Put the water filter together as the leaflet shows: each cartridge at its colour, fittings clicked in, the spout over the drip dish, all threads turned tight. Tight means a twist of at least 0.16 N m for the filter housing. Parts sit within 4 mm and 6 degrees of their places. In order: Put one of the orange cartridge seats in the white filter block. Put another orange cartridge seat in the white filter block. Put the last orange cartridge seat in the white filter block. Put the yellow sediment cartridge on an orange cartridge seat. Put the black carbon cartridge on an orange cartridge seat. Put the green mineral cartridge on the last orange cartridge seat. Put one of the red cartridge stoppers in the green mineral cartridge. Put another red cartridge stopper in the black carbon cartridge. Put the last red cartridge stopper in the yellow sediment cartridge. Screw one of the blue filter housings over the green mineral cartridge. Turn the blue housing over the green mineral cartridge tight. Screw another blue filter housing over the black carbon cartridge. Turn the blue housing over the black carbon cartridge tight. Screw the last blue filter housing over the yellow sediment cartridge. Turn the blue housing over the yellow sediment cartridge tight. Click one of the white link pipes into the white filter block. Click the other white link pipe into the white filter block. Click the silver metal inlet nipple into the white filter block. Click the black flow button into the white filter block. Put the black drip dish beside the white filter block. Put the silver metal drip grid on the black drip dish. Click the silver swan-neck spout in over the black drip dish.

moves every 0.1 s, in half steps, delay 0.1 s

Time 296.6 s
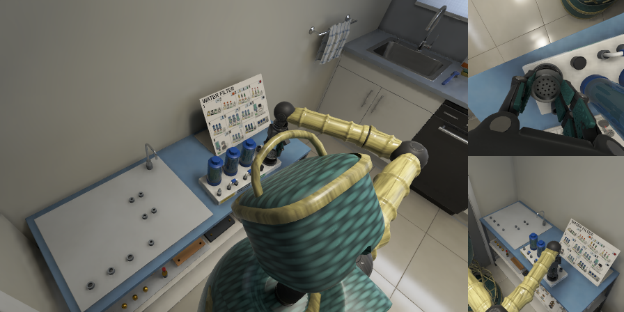C546 R573718469500600499400500492048e677653409

hold
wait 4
R498498498
hold
hold
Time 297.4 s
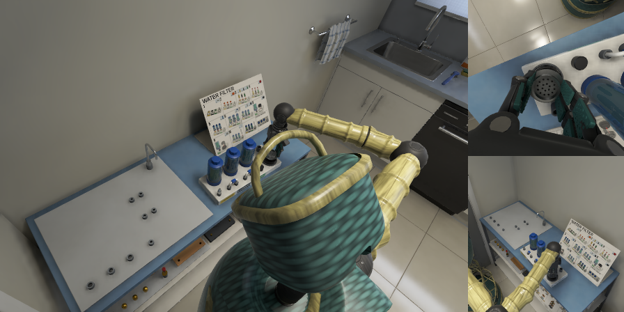C546 R572719469500600500400500492048e677653410

hold
R498508498
R498518498
R498522498
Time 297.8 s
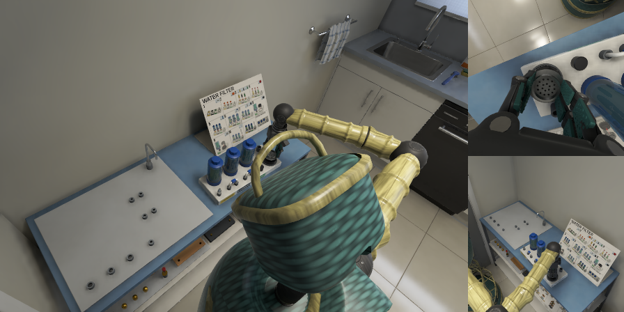C546 R572721469500600500400500492048e677653410

R498522500
R498516500
R498508498
hold
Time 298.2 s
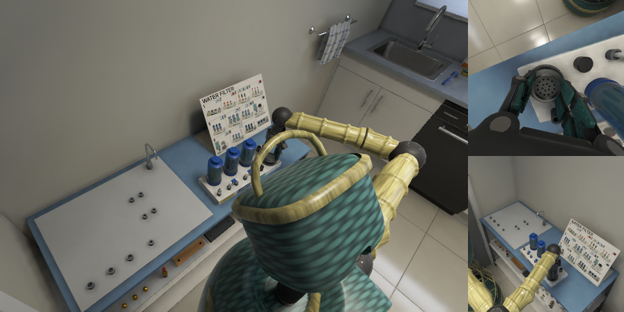C546 R572725469500600499400500492048e677654410

hold
hold
R500500500500502500518
hold
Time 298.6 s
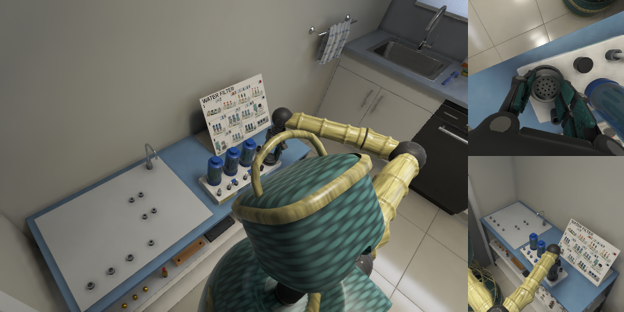C546 R572725469500600500400500492048e677654410

hold
hold
R498496500
R498482500
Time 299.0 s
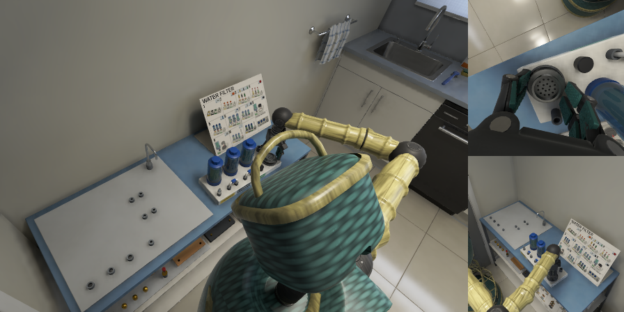C546 R572725469500600500400500493066e677654410

R498466498500498500500
R498448498500496500500
R494432498500494500500
R486414498500492500500
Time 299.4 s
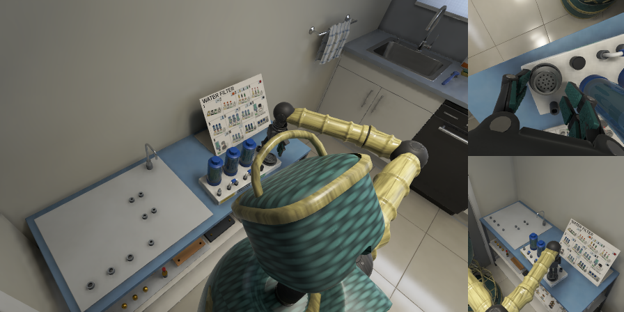C546 R572716469500600500400500491066e677652410

R478402495500488500500
R466398493500486500500
R454402491500486498497e467474527
R438414488500488498500
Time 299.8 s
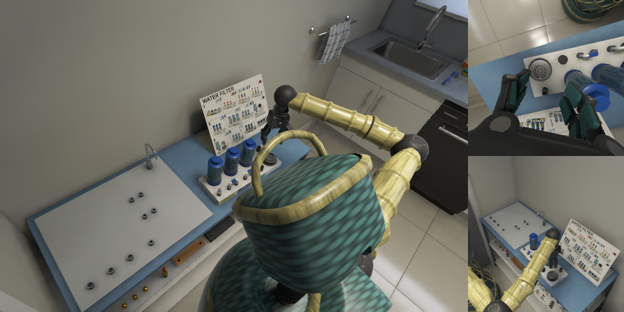C546 R566695468500600500402500482066e674647412

R424426486500488500492
R412440484500486500500
R402458481498486500495
R397474479498488500500
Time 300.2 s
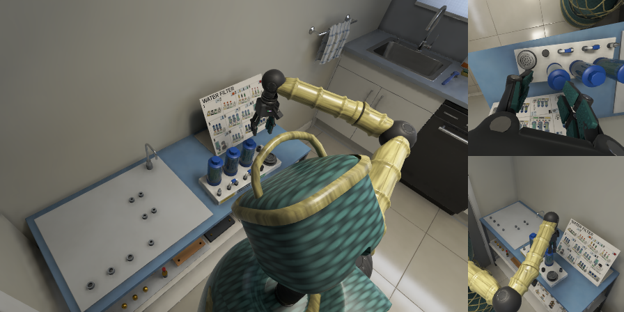C546 R549680464500600500404500472055e663639420

R395486479500488500495e419478546
R395494479500486500500e415488546
R393500479500486500495
R393500479500488502500
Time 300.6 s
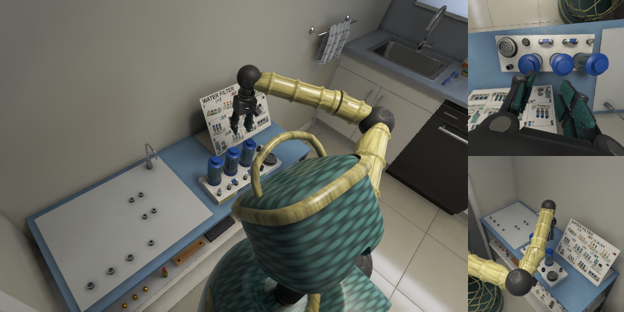C546 R526677460501600499407500462045e644634430

R395500479502488502495
R395500479502486500500
R393500479500488500494e403492527
R393500479500488502500
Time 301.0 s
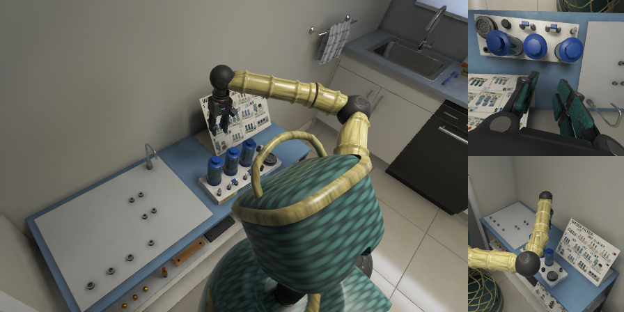C546 R502677455501600500412501453034e624629438

R395500479500486502497
R395498479500486502500
R393500479500488502500
R393500479502488502500e398498507
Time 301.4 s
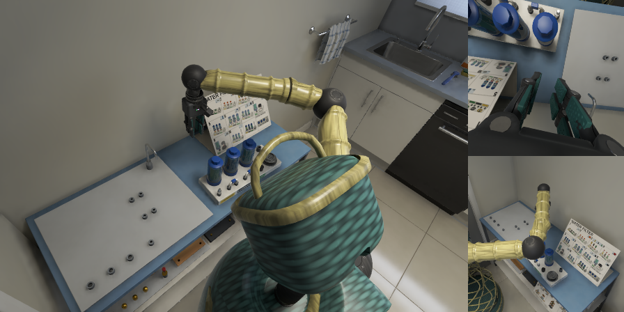C546 R478678451501600499417500445028e601628442

R395502479502486502500e398502503
R395506479500486502500e398504499
R396508481500488502500
R406512484502490500500
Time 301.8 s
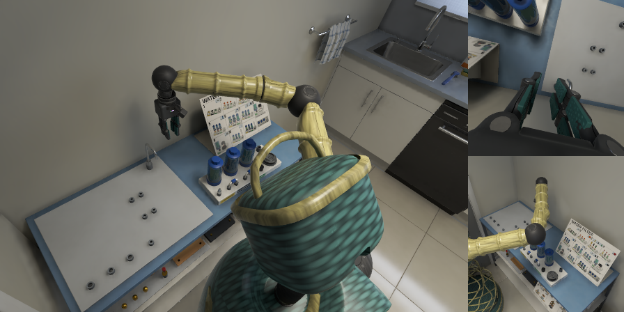C546 R455678446500600499423500437028e578628443

R422516484502490500500
R442518488
R460520495500496502500
R478518497
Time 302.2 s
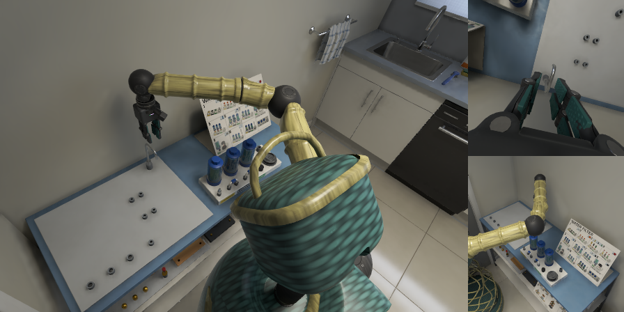C546 R439682443501600500426501432028e560628441

R490514498
R496508500
hold
hold
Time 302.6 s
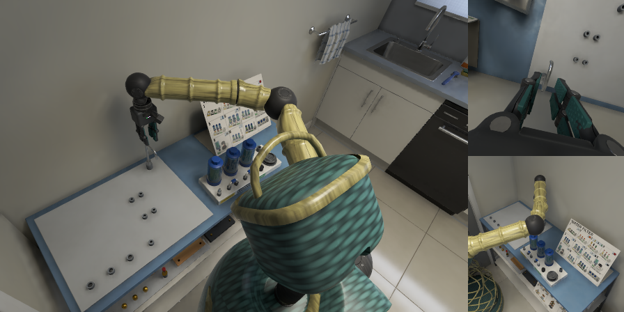C546 R437685442501600500427500432028e557630440

hold
R500500498
hold
R502502498
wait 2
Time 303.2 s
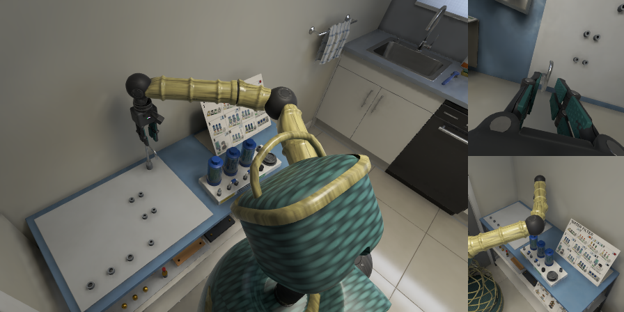C546 R437685442500600500427500432028e557630440

hold
R498510498
R500520498500502500500
R500524498
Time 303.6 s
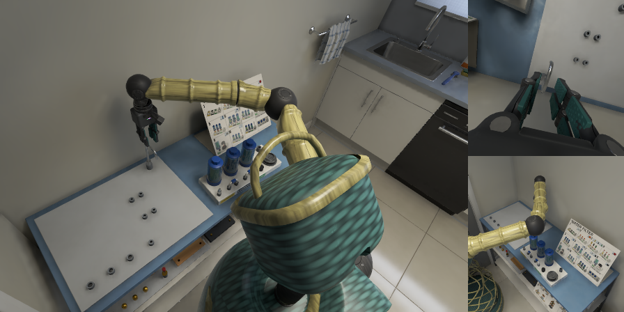C546 R437687442500600500427500432028e558631441

R500524500
R500526500
R500528500
R500526500
